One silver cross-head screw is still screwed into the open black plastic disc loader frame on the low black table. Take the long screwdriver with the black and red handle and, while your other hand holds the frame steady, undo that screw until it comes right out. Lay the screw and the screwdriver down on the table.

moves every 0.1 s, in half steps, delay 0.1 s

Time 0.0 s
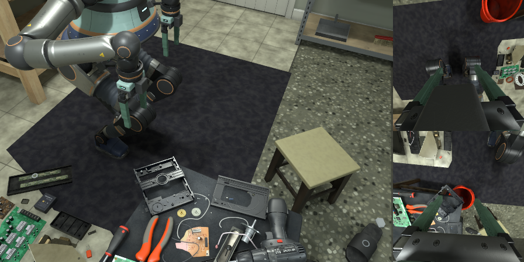C546 R462664419499600500540501592080e393618428 L483668519500600500461500408080e524617576

hold
R500500496500498500500 L501502494498500500500
R503502492500492500476 L504502484494498501488
R506502483500486500500 L508506467487496504500
R509504473500478500500 L511508447481496506500
R515506462500468500500 L515512425473494509500
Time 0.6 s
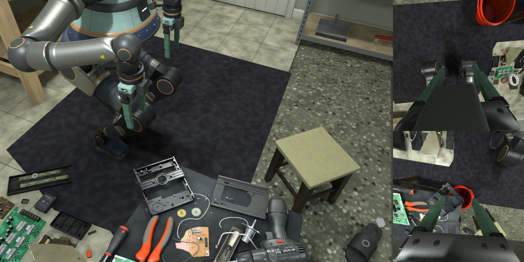C546 R463664416499600500532500595062e394620428 L485669513498600493463493407068e524618576

R518508452500458500500 L520514406464492512500
R521512446498452500500 L523516394458490511500
R521516442498450500500 L524516388454488512500
R521518442498452498500 L520516386454488512500
R521520444498454498500 L518516383454488512500e480548496
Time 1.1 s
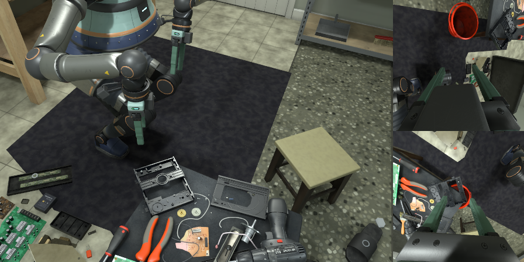C546 R468668402500600500491500600056e403626428 L490674486490591459474458413068e522628577

R516518452498458500500 L514514389454490512500e475548491
R513516461500466500500 L511514399456490513500e471548488
R510514471500476500500 L509510412460490511500
R508510481498484500500 L505508428467492508500
R505504491 L503506446475494507500
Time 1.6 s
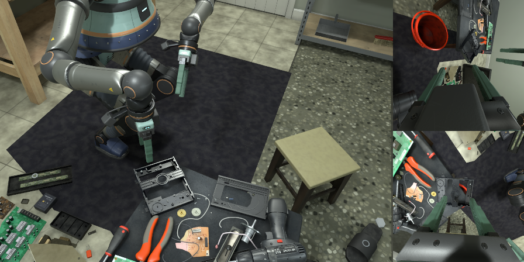C546 R471672392500600501462499593056e413628428 L494677461487569429486428432068e515640573

R500500496498498500500 L502504466485496504500
L500502482492498501500
L501500494
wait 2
R500502500 L500500500
R500510500e500510500 L500510500e502508500
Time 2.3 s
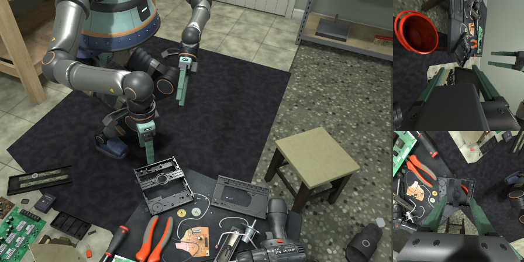C546 R472673391500600500459500591056e413628428 L494678452487559420490419442068e511645571

R500524500e500524500 L500524500e502524500
R500538500e500538500 L500538500e500538500
R500548500e500544500 L500548500e498546502
R500554500e498546502 L500554500e496548501
R500548500e500542500 L500548500e498544500
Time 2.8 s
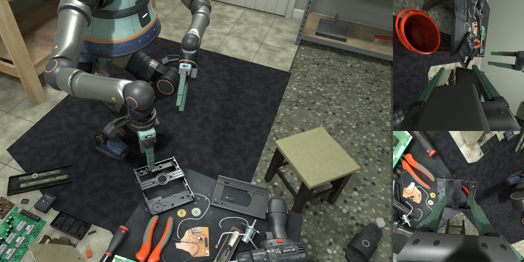C546 R472681391500600500459500591056e413635428 L494686453487559420490419442068e511652571

R500540500e500540500 L498540500e500540500
R500538500e500540500 L498538500e500540500
R500540500e500540500 L498538500e500540500
R500536500e500538500 L500536500e502538500
R500528500e502538498 L500530500e504536500
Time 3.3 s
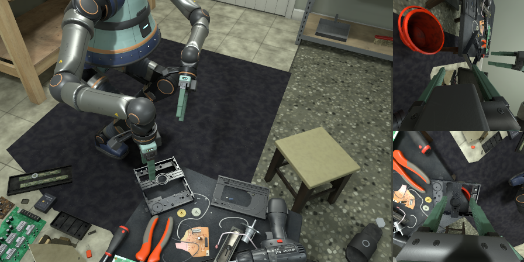C546 R472693391500600500459500591056e413647428 L494699452487559420490419442068e510664571

R500516500e502524498 L500518500e504524500
hold
L502498500
hold
hold
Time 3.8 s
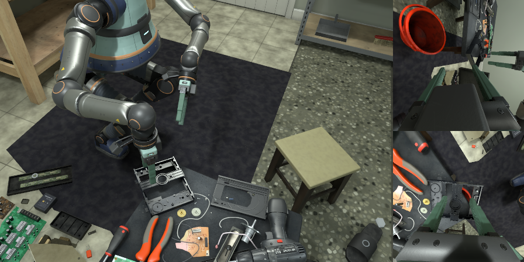C546 R472697391500600500459500591056e413652428 L494702452487559420490419442068e511669571

R500508498
R500518496
R499530494
R499538494500502500500
R499540494
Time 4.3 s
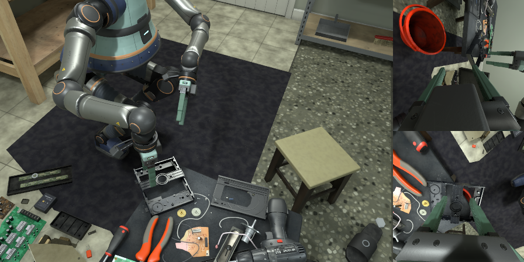C546 R472700390500600500459500591056e413653428 L494703453487559420490419442068e511669571

R501538494
R500532496
R500524500
R500514500
R500508500
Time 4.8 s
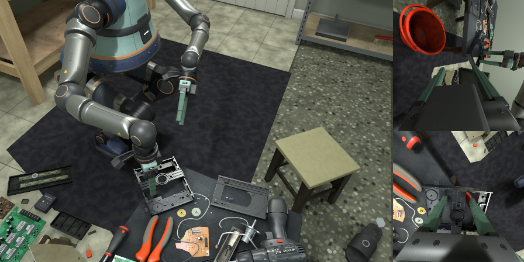C546 R472710389500600500460500591056e414656429 L494703453487559420490419442068e511669571

R500504500
hold
R500500500500500500460
R500500500500500500460
R500500500500500500460
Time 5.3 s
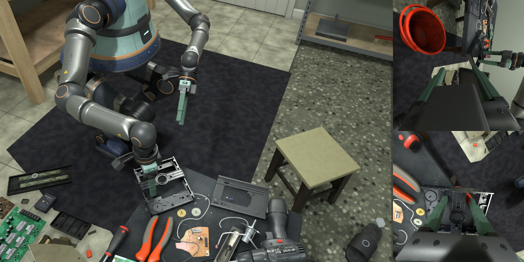C546 R472711389500600500460500591050e414656429 L494703453487559420490419442068e511669571

R500500500500500500460
hold
hold
hold
hold
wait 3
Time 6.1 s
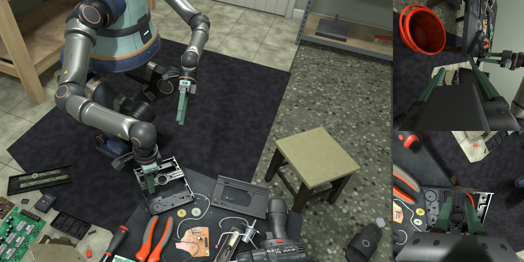C546 R472711389500600500460500591030e414656429 L494703453487559420490419442068e511669571

R500500504
R497498508
R495498511
R494496513
R495492509 L500500498496500501500
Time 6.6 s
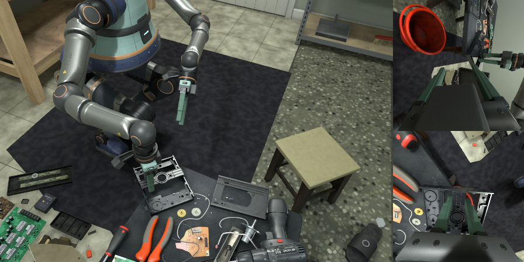C546 R471711390500600500460500591030e412656429 L494703453487559420490419442068e511669571

R497490508 L500500496492500503500
R502488516502506498500 L501504494488500502500
R509488527502514498500 L501504492482500502500
R515492540500524500500 L501504490479500503500
R522496551500530500500 L501504488477502505500
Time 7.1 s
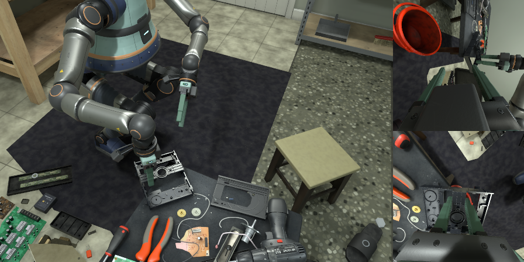C546 R471708394500600500463500593030e409656429 L494703451486553416492415448068e510672573

R525500556502532500500 L499502488477502505500
R525500556502532500500 L499504490477502503500
R522500551500528500500 L499502490479502503500e504492499
R520500547500526500500 L495500491481502504500e524458487
R520500547502528500500 L499506490484498502500e530434471
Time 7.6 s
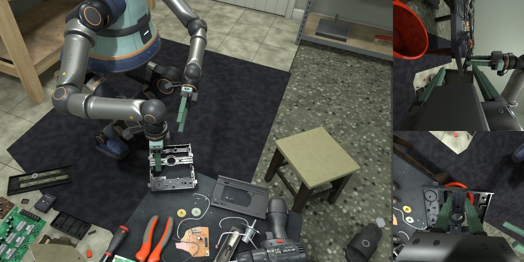C546 R478708409500600500492500600030e411659430 L494704448483531407495405469068e509675574

R522500553502530498500 L506516487486494502500e513444461
R520500549500528498500 L504516482486494502500
R519504541500524500500 L497520479488496502500
R513506526502516500500 L497526479492494501488
R506506513 L497526479496492500500
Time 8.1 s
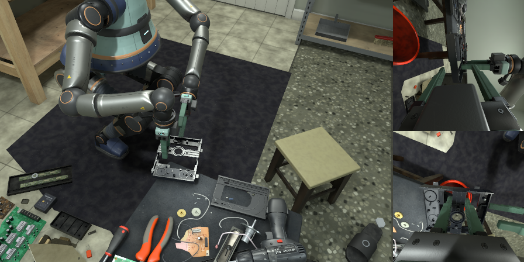C546 R483708422500600500518500598030e414663432 L494708444486518403497402483068e510665566

R502508502 L498522482498492498500
R500510500 L500520484500494498500
R500508500 L501518488500496498500
R500504500 L501512492
L500506496500498500500
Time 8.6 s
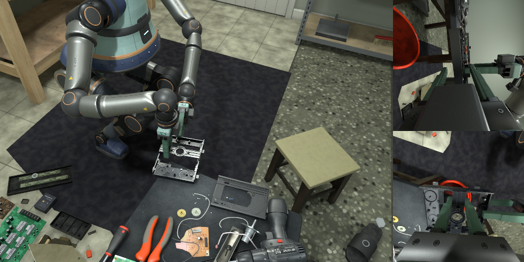C546 R484710423500600501521499598030e415665433 L494713439491516402497401485056e502670561

hold
L500502500
hold
hold
L500496500500500500460
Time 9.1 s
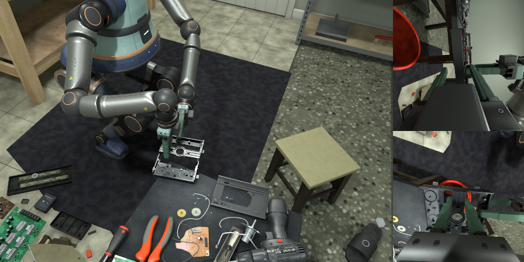C546 R484711423500600500521500598030e415665433 L494715439492515401497401485056e501670560

L500492500500500500460
L500492500500500500460
L500496500500500500460
L502498500500500498465
R500500500500500500526
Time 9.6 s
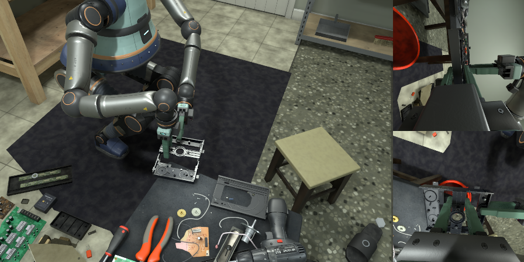C546 R484711423500600500521500598030e415665433 L494714439493516402497401484022e501670561

hold
R500502500
hold
hold
hold
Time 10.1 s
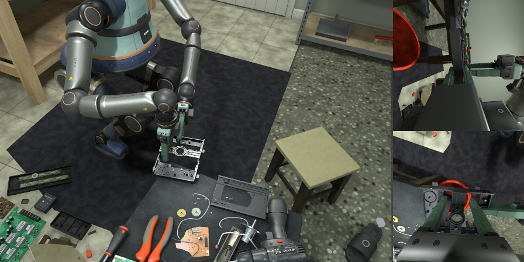C546 R484711423500600500521500598056e415665433 L494713439493516402496401484020e502670561

hold
R500494500
R500486500 L498500500
R499470496e501482492
R493458489498494504491e502466484
R484464468495482511500e506454481
R477478445492472517500e510462485
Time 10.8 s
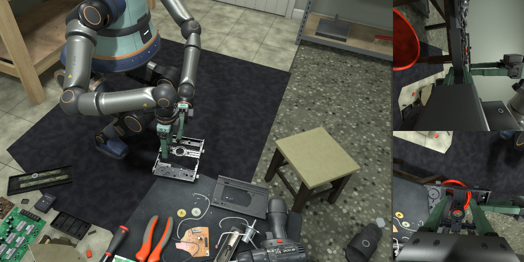C546 R483705422499600499519501598050e415661431 L494713439493516402496401484020e501670561

R469490426487462523500
R462500413485454526500
R463502409485454526500
R463502409485454526500
R463502409484452528500
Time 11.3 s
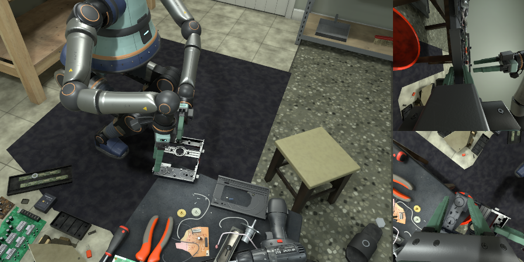C546 R475702402480597485482511598047e418654429 L494713439493516402496401484020e502670561

R465502407484452528500
R467502407485452526500
R467502407485450526500
R467500409484450528500
R467500409484452528500
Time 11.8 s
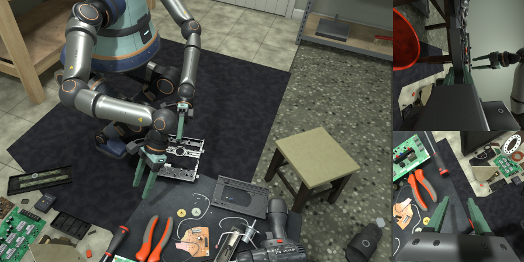C546 R465703376468586460437512577047e418651428 L494713439493516402496401484020e502670561

R469500409485454526500
R474500418487456525500
R479500439490466519500
R487502460493478511500
R494500481495490505500
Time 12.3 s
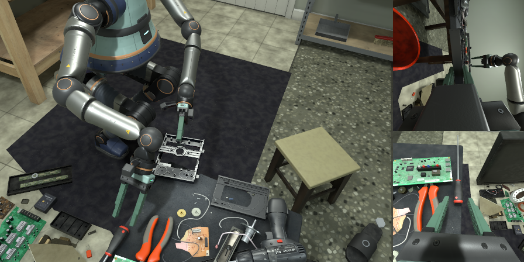C546 R457702354470572438411501545047e414649427 L494713439493516402496401484020e502670561

R499500494
hold
hold
R498508498
R497520494
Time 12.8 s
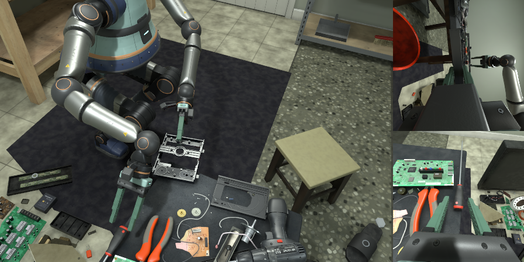C546 R456703351471570435409500541047e414649427 L494713439493516402496401484020e502670561

R494534487
R492542483
R492540483
R494530485
R495520489
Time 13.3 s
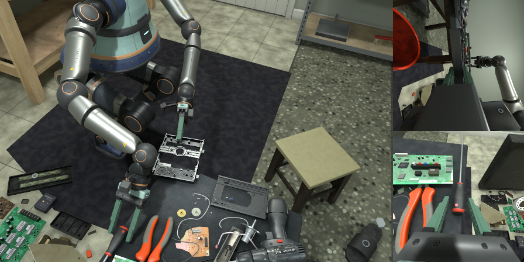C546 R454712347471570435409500541047e416653428 L494713439493516402496401484020e502670561

R497510492
R499504496
hold
R500500500500498498497
hold
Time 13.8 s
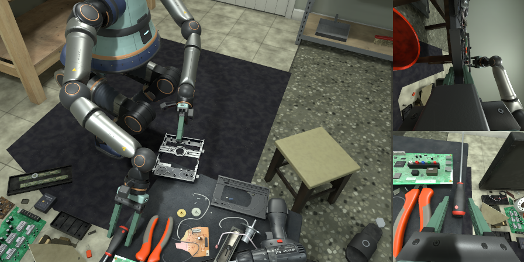C546 R453714346471570435409500541047e418654429 L494713439493516402496401484020e502670561

R500500500500500500497
hold
R500500500500500500497
hold
R500500500500500500497
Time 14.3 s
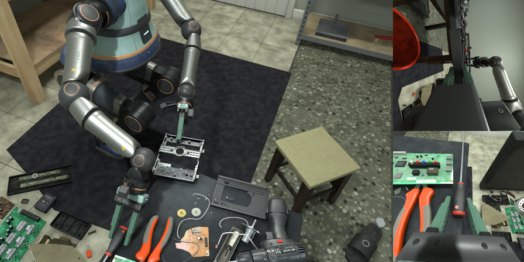C546 R453714346472571435408500540038e417654429 L494713439493516402496401484020e502670561

hold
R500500500500500500497
hold
R500500500500500500497
hold
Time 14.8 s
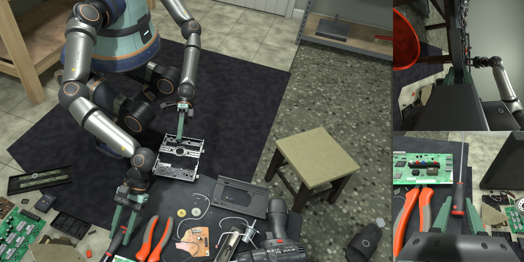C546 R453714346472571435408500540032e417654429 L494713439493516402496401484020e502670561

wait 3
R502500500500500500500
hold
hold
R504490500
R504478502
R501458506
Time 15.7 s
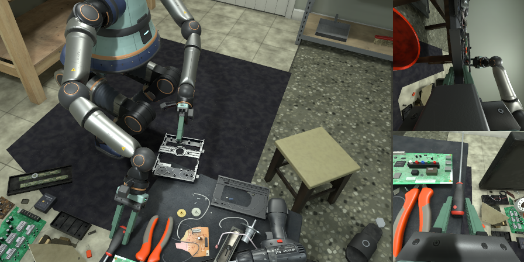C546 R454714346472571435408500540031e417654429 L494713439493516402496401484020e502670561

R503442508
R507424511
R506416513
R506410513500498500497
R506410513500498500496
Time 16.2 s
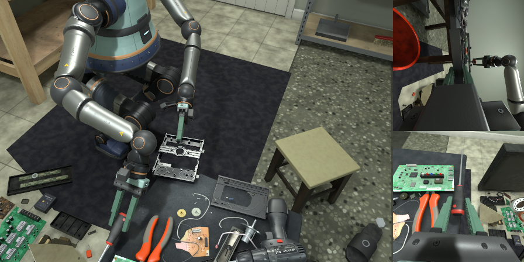C546 R455697349472571435408500540030e413648427 L494713439493516402496401484020e502670561

R506410513500500502509
R508410513
R506412513
R507414511498498500500
R507422511
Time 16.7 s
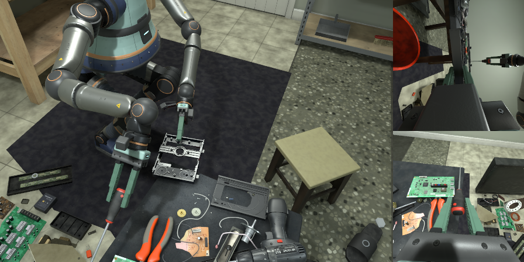C546 R457672352472571435408500540030e413641426 L494713439493516402496401484020e502670561

R505436509
R505452507
R503472504
R500488502
R500496500
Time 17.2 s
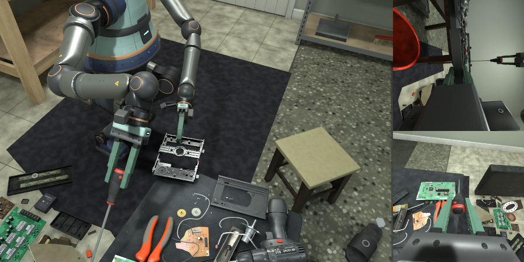C546 R458657355473571435408500539030e415637425 L494713439493516402496401484020e502670561

hold
hold
R500500500500500500490
hold
hold
R500496502
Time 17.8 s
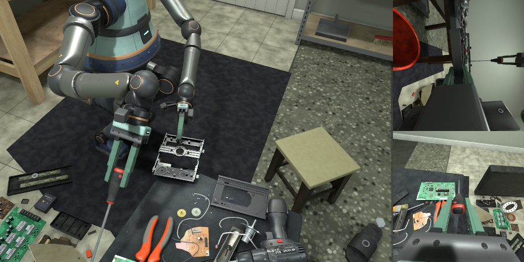C546 R458657355473571435408500539030e415637425 L494713439493516402496401484020e502670561

R505486511499500496500
R509470521498502488500
R515450538495506479500
R522436553493510473500e494484499
R528442568494516469500
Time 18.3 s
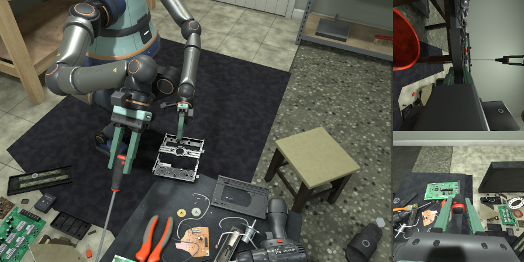C546 R461649361479572433410512541030e414636425 L494713439493516402496401484020e502670561

R531454574496522465500e504478499
R528466570498522469500e496456500 Le500496498
R523476561501520474500e488444502
R519484557503520476500e487444504
R522480565501524474500e493440507 L502498500
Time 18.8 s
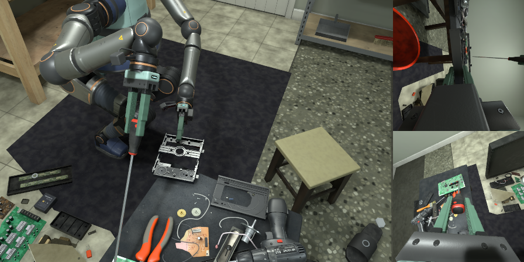C546 R469638379487575435426537556030e413627425 L494713439493516402496401484020e501670560

R525476574502526470500e499438510
R528472580504532466500e504432515
R528470584508536465500e512430520
R528464586512542465500e519428525
R527462588517548464500e525428529
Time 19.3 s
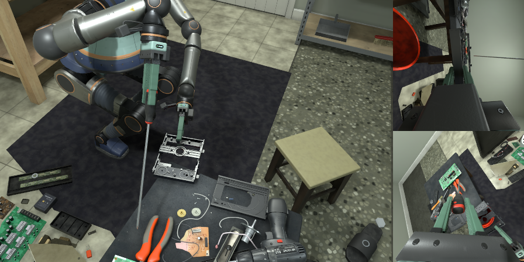C546 R476631401492580441459551575030e414610429 L494713439493516402496401484020e502670560

R530462586518554466500e528432532
R530464586520556466500e530440534
R526468582522558468500e528448534
R523470575524564471500e526458531
R520472565526570473500e523466527
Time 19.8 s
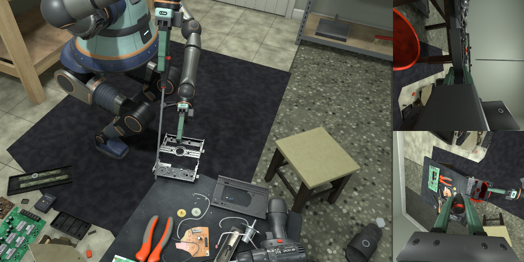C546 R484622424493592461518539590030e421592437 L494713439493516402496401484020e502670560

R515478554527578475500e518476520
R511486542527578477500e511488511
R508494529525572481500e504498502
R506502519522562487500e499504496
R503508510519554490500e493508493
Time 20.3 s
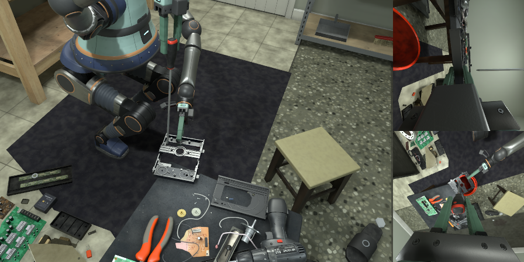C546 R488618436496599490579509561030e425587442 L494713439493516402496401484020e502670560

R501510504513540494500
R500508502509526495500
R500504502504514497500
R500500500502506498500
R500498500
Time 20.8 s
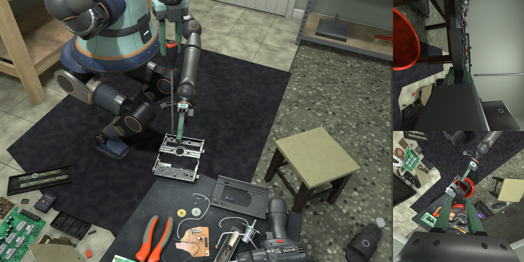C546 R488620437499600501593500537030e423589440 L494713439493516402496401484020e502670560

hold
hold
R498500500500508500500
R498500500500520500500
R496500501500540500500
R496500503500558500500
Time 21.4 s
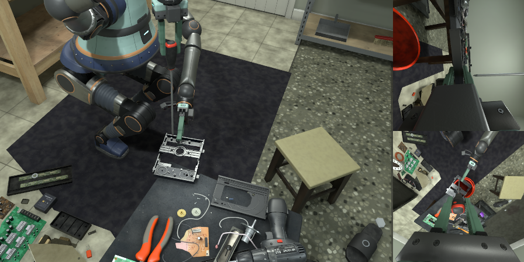C546 R488620437500600501595500530030e423589440 L494713439493516402496401484020e502670560

R494502503500570500500e489490505
R494504503500576500500
R494502503500578500500
R494502503500578500500
R493500505500578500500
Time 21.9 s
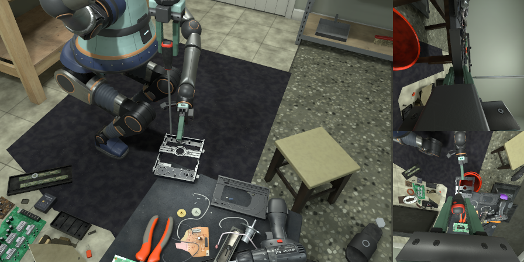C546 R486620438500600501594501466030e420587441 L494713439493516402496401484020e502670560

R493502505500578500500
R493502505500576500500
R493502505500574500500
R496502503500558500500
R498500502500540500500
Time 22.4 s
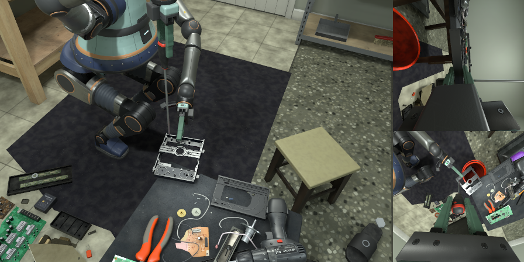C546 R484621439500600502548501412030e417586441 L494713439493516402496401484020e502670560

R498500502500524500500
hold
R500498500
hold
hold
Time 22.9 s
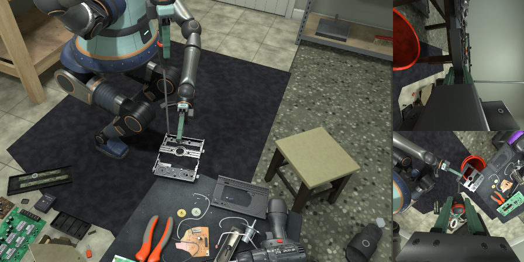C546 R484621439501600502529501404030e416586442 L494713439493516402496401484020e502670560

R500500500
R502502502
R503506504
R505508505
R505510505
R505510505
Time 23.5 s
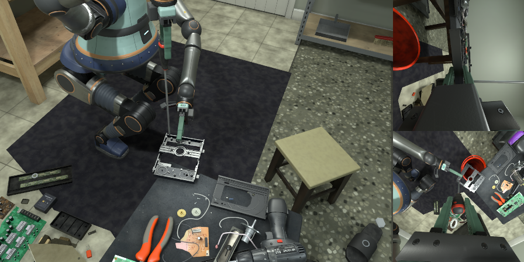C546 R485623440501600501530501404030e417586441 L494713439493516402496401484020e502670560

R504508502
hold
R500502500
hold
hold
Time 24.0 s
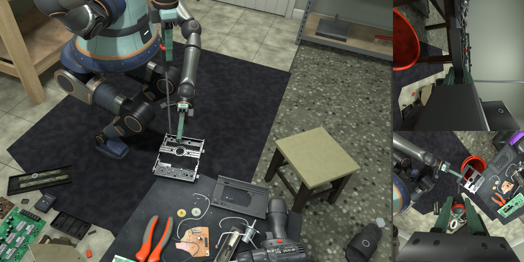C546 R486625441501600501530501404030e417586441 L494713439493516402496401484020e502670560

hold
R502500500
hold
R502500500
hold
R500502500
R500504500
R500506500
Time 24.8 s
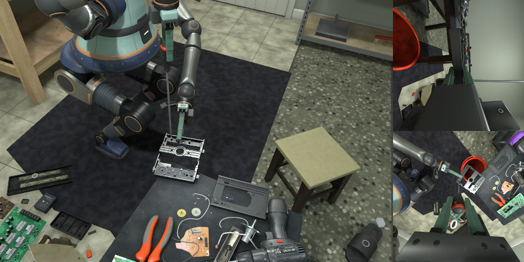C546 R486625441501600501530501404030e417587441 L494713439493516402496401484020e502670560

R500504500
R500502500
hold
hold
R498502502
R498504500500496500500
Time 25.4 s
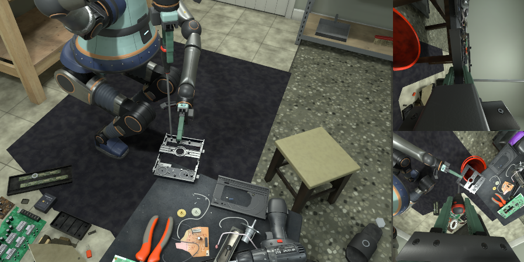C546 R486626441501600501530501404030e417587441 L494713439493516402496401484020e502670560

R500504500500478500500
R500504498500454502500
R500504498500426500500 L500498500500500502500
R500504498500404500500e507510493
R502504498500392500500
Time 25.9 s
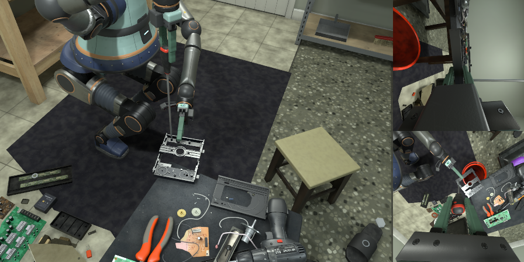C546 R486626440501600501566501425030e418589439 L494714439493516402497401484020e501670560

R504502499500392502500
R504504499502390502500e511512493
R502504500502390500500 L500496500
R502504502502392500500
R502504500502392502500e509512495
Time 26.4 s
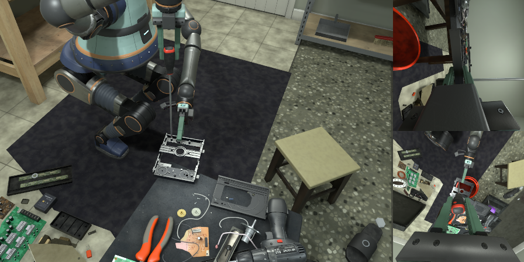C546 R487626440499600501600501506030e421592438 L494714439493516402496401484020e501670560

R502504500502392502500
R500504502500390502500e504508497
R500504502500390502500e500498500
R500504502500392502500
R500504502500392502500e502502498
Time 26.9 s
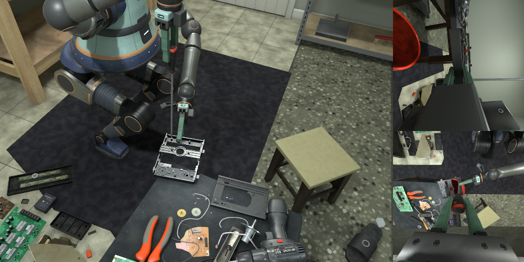C546 R487626440499600500547501588030e422593437 L494713439493516402496401484020e502670560

R500504502500392502500e498496504
R500504504500390502500
R500504504500392502500e498504498
R498504502500390502500e496498500
R498504502500390502500e492500499
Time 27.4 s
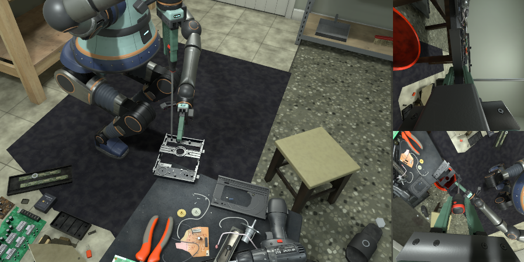C546 R487626441500600499442501581030e422594437 L494713439493516402496401484020e502670560

R496504501500392502500
R496504501500392502500e494502497
R496504500500390502500
R496504500500392502500e496504498
R496504500500392502500e494498501
